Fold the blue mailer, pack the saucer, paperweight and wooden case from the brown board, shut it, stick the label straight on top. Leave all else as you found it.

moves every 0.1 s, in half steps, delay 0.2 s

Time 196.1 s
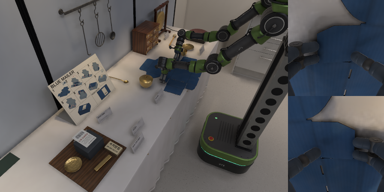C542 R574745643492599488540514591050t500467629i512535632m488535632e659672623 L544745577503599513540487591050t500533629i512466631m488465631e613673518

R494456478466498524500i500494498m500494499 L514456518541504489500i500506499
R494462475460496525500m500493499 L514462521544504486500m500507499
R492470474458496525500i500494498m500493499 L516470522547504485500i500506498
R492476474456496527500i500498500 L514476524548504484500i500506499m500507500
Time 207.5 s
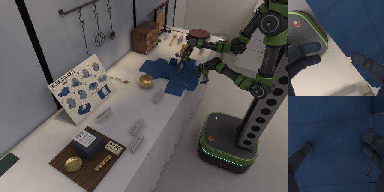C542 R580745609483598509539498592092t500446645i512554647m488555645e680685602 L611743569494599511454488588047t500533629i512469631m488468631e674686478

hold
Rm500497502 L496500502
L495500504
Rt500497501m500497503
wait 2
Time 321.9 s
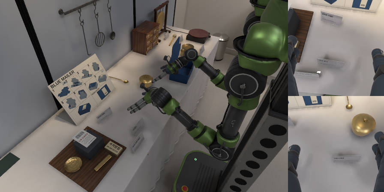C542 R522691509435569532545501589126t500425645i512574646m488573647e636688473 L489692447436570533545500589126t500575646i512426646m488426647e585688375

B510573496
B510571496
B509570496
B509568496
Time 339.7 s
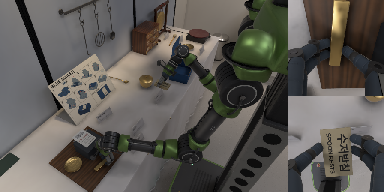C542 R529695500467593517547500588045t500469645i512532646m488532646e621689473 L452743395499600498421500562019t500518645i512482646m488482647e553686376

L503476500t500479490i500519492m500520492
L500450500
L502420501
L502392501
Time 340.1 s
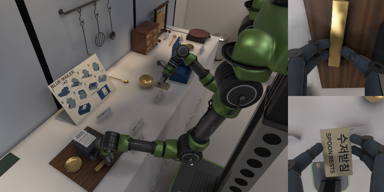C542 R528695500467593517547500588045t500469645i512532646m488532646e621689473 L452742395499600499421500562016t500516644i512483646m488483646e553686376

L503374500
L506376505499502502500
L516392512499506502500
L526416522499516504500
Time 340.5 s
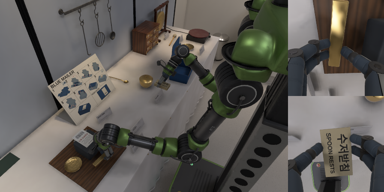C542 R529695500467593517547500588045t500469645i512532646m488532646e621689473 L452725395499600499421500562016t500516644i512483646m488483646e551686376

L537440531498530509500
L545458537499540512500
L550468544497546513500
L554474547497548513500
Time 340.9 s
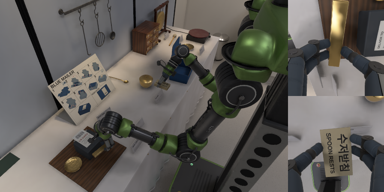C542 R528695500467593517547500588045t500469645i512532646m488532646e621689473 L456711399495600498428498570016t500516644i512483646m488483646e553686377

L556476548497548513500
L558478550497548513500
L556476548497546513500
L558478550497548513500
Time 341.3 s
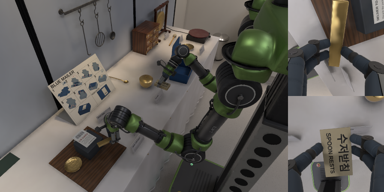C542 R529695500467593517547500588045t500469645i512532646m488532646e621689473 L464708406488599499448495585016t500516644i512483646m488483646e558687377

L556476551497548513500
L558478550497548513500
L556476548497548513500
L556478548499546512500
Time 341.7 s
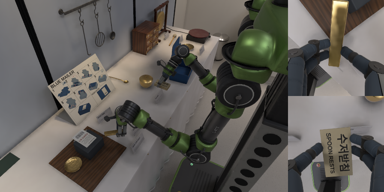C542 R529695500467593517547500588045t500469645i512532646m488532646e621689473 L473704414480598501473494596016t500516644i512483646m488483646e563688376

L556478548497546513500
Rt500523493m500477493 L556476548497548513500t500480491i500520492
L557478547497548513500
L556476548499548512500
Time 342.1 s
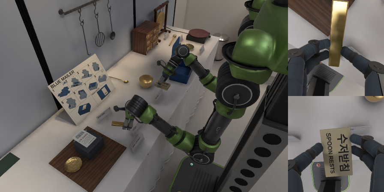C542 R529695500467593517547500588046t500469645i512532646m488532646e621689473 L482700424473596506504495600016t500516644i512483646m488483646e568688376

L556478548497548513500
L551478545499544512500
L546482538499540512500
L534484529499528507500
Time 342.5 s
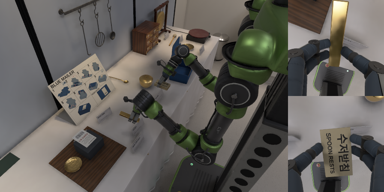C542 R529695500467593517547500588045t500469645i512532646m488532646e621689473 L490697431469594512528497596016t500516644i512483646m488483646e570689376

L522490517499516504500
hold
hold
hold
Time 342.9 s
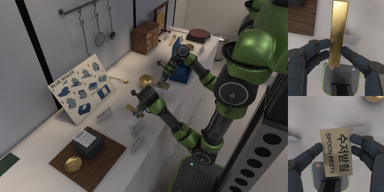C542 R529695500467593517547500588045t500469645i512532646m488532646e621689474 L496695437467593517546500589016t500516644i512483646m488483646e570689376

hold
B500497500
B499491501
L503498500 B497483502
B496476502
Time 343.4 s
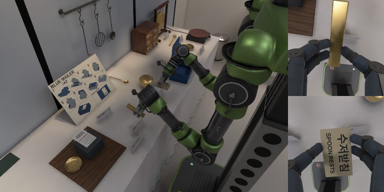C542 R529695500468593518547500588045t500469645i512532646m488532646e621689474 L497695438467593517546500589016t500516644i512483646m488483646e571689376

B495469503
B495462503
B494456504
B493451504
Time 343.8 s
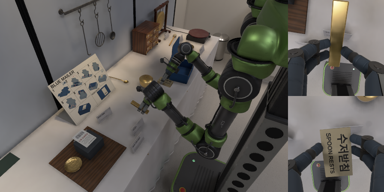C542 R536695510467593517546500589045t500469645i512532646m488532646e629689485 L505695447467593517545500589016t500516644i512483646m488483646e579689387

B492446505
B491442505
B490438506
Lt500481492i500520491m500521491 B490434506
